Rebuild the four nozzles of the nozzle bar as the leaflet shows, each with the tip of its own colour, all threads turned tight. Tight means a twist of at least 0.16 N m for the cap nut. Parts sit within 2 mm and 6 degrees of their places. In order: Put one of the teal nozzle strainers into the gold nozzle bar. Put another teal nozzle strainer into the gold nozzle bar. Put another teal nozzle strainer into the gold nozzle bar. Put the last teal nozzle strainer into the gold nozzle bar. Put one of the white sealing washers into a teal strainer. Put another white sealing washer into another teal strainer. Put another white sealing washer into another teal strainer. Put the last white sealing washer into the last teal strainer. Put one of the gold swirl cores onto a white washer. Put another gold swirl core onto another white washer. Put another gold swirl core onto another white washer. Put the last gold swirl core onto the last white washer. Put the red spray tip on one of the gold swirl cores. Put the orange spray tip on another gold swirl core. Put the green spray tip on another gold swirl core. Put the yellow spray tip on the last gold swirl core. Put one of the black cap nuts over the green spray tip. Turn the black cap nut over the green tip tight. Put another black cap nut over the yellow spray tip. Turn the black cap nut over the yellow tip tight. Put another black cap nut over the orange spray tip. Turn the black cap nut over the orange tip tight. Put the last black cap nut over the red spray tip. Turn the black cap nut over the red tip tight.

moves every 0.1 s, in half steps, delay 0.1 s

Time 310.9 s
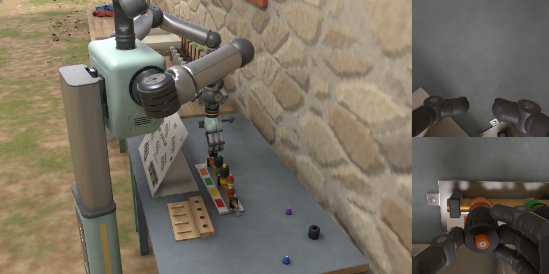C527 R506725663501600498536498407031t500477645i523519646m500525647r477520646e527607609 L508705733500600499591500460020t500520629i523398629m500482630r477398629e440602735

hold
Rm500492498
hold
R498500498500506502500
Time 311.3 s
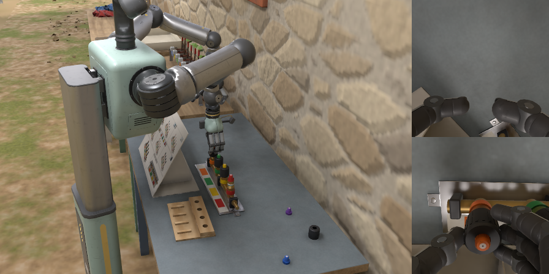C527 R507725663501600499536499407031t500477645i523519646m500525647r477520646e528607608 L508705733500600499591500460020t500520629i523398629m500482630r477398629e440602735

R498500498502528500500
R498500498502554500500
R498500498502580500500
R498500498500598498500
